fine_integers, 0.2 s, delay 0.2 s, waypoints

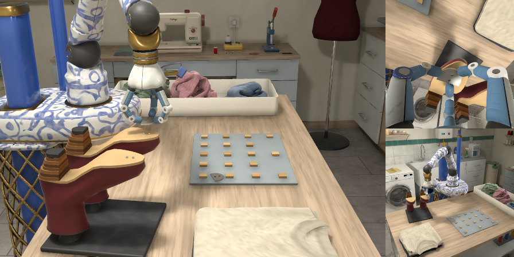R 321 -416 257, 0 1 -100, -13 -99 -1, 34, tips 0 -25 132, 22 12 132, -22 13 133. Base. Camera 463 -1462 637, -3 93 -36, 100 3 -2
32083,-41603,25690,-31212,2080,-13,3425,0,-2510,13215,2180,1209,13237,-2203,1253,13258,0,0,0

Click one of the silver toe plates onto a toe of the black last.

28747,-44092,25090,-31044,3846,-25,1958,0,-2123,13028,1578,1001,12932,-1499,854,12858,30,-1,0
